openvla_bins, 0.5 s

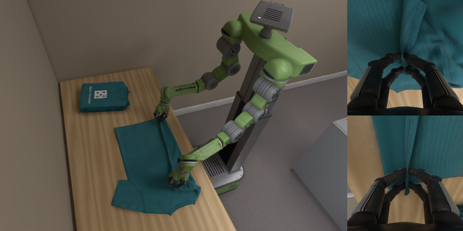R -101 25 1680, -24 70 67, -90 10 -43, 0, tips 19 -3 147, 18 13 147, -18 12 147, -18 -3 145. L 6 395 1347, -29 66 69, 95 11 30, 0, tips 19 2 147, 18 -14 147, -18 -6 148, -18 6 145. Base. Camera 2100, 8 -67 -74

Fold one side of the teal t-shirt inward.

127 129 127 128 128 128 0 128 128 128 128 128 128 128 128 128 128 128 128 118 130 125 126 146 148 0 128 128 128 128 128 128 128 128 128 128 128 128 128 128 128
